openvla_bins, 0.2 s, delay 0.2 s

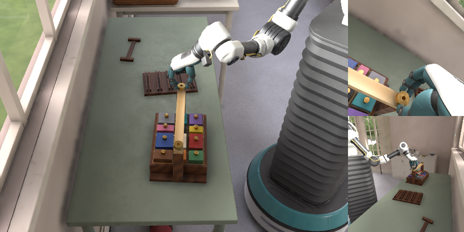R 27 -107 1320, 1 72 69, -99 -10 11, 20, tips 14 29 124, 24 65 125, 6 63 125, -10 41 57, -22 41 52. Base. Camera 1030, 0 -71 -70

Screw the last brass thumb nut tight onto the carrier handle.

128 128 128 129 168 168 13 128 128 128 128 128 128 128 128 128 128 128 128 128 128 128 128 128 128
